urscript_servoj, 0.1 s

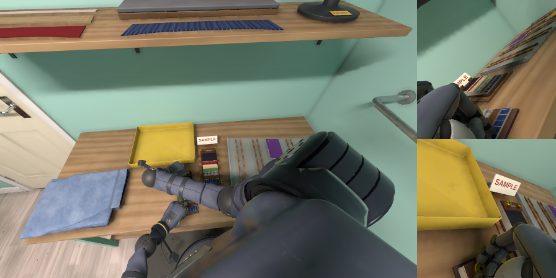R joints 15 -1 -31 73 -31 -99 107, 474 -172 46, 1 -5 -100, 19 -98 5, 8, tips 16 35 124, 23 63 126, 5 54 123, -10 43 56, -22 41 51. L joints 1 11 -48 76 91 -29 -95, 315 -107 16, 12 -49 -86, -20 84 -50, 0, tips 21 -44 80, 17 -51 125, 6 -44 74, -10 -40 66, -22 -38 60. Torso joints 872. Base. Head -42 52. Camera 104 -50 796, 46 -41 -79, -67 -74 0
servoj([0.2541, -0.0095, -0.5331, 1.2741, -0.5395, -1.7223, 1.8667]) # right
rq_move(234) # right
set_thumb([0.016, 0.035, 0.124]) # right
set_index([0.023, 0.063, 0.126]) # right
set_middle([0.005, 0.054, 0.123]) # right
set_ring([-0.010, 0.043, 0.056]) # right
set_little([-0.022, 0.041, 0.051]) # right
servoj([0.0119, 0.2002, -0.8382, 1.3265, 1.5861, -0.5066, -1.6494]) # left
rq_move(255) # left
set_thumb([0.021, -0.044, 0.080]) # left
set_index([0.017, -0.051, 0.125]) # left
set_middle([0.006, -0.044, 0.074]) # left
set_ring([-0.010, -0.040, 0.066]) # left
set_little([-0.022, -0.038, 0.060]) # left
set_torso([0.872])
set_base([0.000, 0.000, 0.0000])
set_head([-0.7347, 0.9060])

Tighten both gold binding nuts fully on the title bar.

servoj([0.2654, -0.0126, -0.5284, 1.2601, -0.5359, -1.7194, 1.8643]) # right
rq_move(255) # right
set_thumb([0.016, 0.034, 0.124]) # right
set_index([0.023, 0.064, 0.126]) # right
set_middle([0.005, 0.055, 0.123]) # right
set_little([-0.021, 0.041, 0.052]) # right
servoj([0.0150, 0.1946, -0.8371, 1.3070, 1.5875, -0.5074, -1.6580]) # left
set_index([0.017, -0.053, 0.125]) # left
set_middle([0.007, -0.044, 0.074]) # left
set_ring([-0.010, -0.040, 0.067]) # left
set_base([0.000, 0.000, 0.0001])
